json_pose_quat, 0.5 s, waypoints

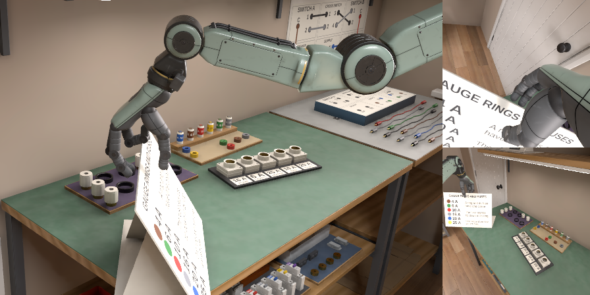R 634 511 252, -21 -15 -97, 79 56 -25, 51, tips 19 21 148, 31 91 149, 9 91 149, -13 48 79. Base. Camera -92 1239 723, 55 -74 -38, -78 -62 8
{"arm": {"position": [0.634, 0.511, 0.252], "rotation": [0.060, -0.453, -0.882, 0.114], "gripper": 0.051, "thumb": [0.019, 0.021, 0.148], "index": [0.031, 0.091, 0.149], "middle": [0.009, 0.091, 0.149], "ring": [-0.013, 0.048, 0.079]}, "base": [0.000, 0.000, 0.000]}

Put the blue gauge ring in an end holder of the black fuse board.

{"arm": {"position": [0.643, 0.520, 0.308], "rotation": [0.020, -0.456, -0.889, 0.040], "middle": [0.008, 0.090, 0.149]}}
